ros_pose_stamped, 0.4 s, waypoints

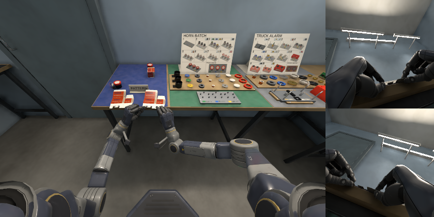R 560 32 2, 89 45 -1, 1 0 100, 0, tips 15 41 124, 17 52 125, 6 44 71, -10 40 63, -21 39 57. L 563 117 2, 65 -76 0, 0 -1 -100, 0, tips 15 -41 124, 17 -52 125, 6 -43 71, -10 -40 63, -21 -39 57. Base. Head 0 46. Camera 114 0 463, 70 0 -72, 0 -100 0
right_pose: {position: {x: 0.5605, y: 0.0317, z: 0.0019}, orientation: {x: 0.372, y: 0.604, z: 0.600, w: 0.369}}
right_gripper: {position: 0.0000}
right_thumb: {thumb_x: 0.0153, thumb_y: 0.0415, thumb_z: 0.1239}
right_index: {index_x: 0.0165, index_y: 0.0521, index_z: 0.1252}
right_middle: {middle_x: 0.0063, middle_y: 0.0438, middle_z: 0.0708}
right_ring: {ring_x: -0.0096, ring_y: 0.0405, ring_z: 0.0627}
right_little: {little_x: -0.0207, little_y: 0.0393, little_z: 0.0566}
left_pose: {position: {x: 0.5633, y: 0.1170, z: 0.0024}, orientation: {x: -0.246, y: 0.662, z: -0.665, w: 0.243}}
left_gripper: {position: 0.0000}
left_thumb: {thumb_x: 0.0154, thumb_y: -0.0412, thumb_z: 0.1238}
left_index: {index_x: 0.0165, index_y: -0.0516, index_z: 0.1251}
left_middle: {middle_x: 0.0065, middle_y: -0.0435, middle_z: 0.0708}
left_ring: {ring_x: -0.0098, ring_y: -0.0402, ring_z: 0.0629}
left_little: {little_x: -0.0208, little_y: -0.0391, little_z: 0.0566}
base: {forward: 0.0000, left: 0.0000, turn_left: 0.000}
head: {pan: 0.001, tilt: 0.798}

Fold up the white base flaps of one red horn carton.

right_pose: {position: {x: 0.5605, y: 0.0315, z: 0.0019}, orientation: {x: 0.372, y: 0.605, z: 0.600, w: 0.369}}
right_thumb: {thumb_x: 0.0163, thumb_y: 0.0534, thumb_z: 0.1199}
right_index: {index_x: 0.0185, index_y: 0.0405, index_z: 0.1205}
right_middle: {middle_x: 0.0063, middle_y: 0.0439, middle_z: 0.0668}
right_ring: {ring_x: -0.0095, ring_y: 0.0405, ring_z: 0.0587}
right_little: {little_x: -0.0207, little_y: 0.0397, little_z: 0.0538}
left_pose: {position: {x: 0.5628, y: 0.1071, z: 0.0308}, orientation: {x: -0.247, y: 0.662, z: -0.665, w: 0.244}}
left_thumb: {thumb_x: 0.0163, thumb_y: -0.0546, thumb_z: 0.1186}
left_index: {index_x: 0.0185, index_y: -0.0386, index_z: 0.1196}
left_middle: {middle_x: 0.0065, middle_y: -0.0435, middle_z: 0.0668}
left_ring: {ring_x: -0.0097, ring_y: -0.0402, ring_z: 0.0590}
left_little: {little_x: -0.0206, little_y: -0.0391, little_z: 0.0539}
base: {forward: 0.0002, left: -0.0002, turn_left: 0.000}
head: {pan: 0.004, tilt: 0.798}
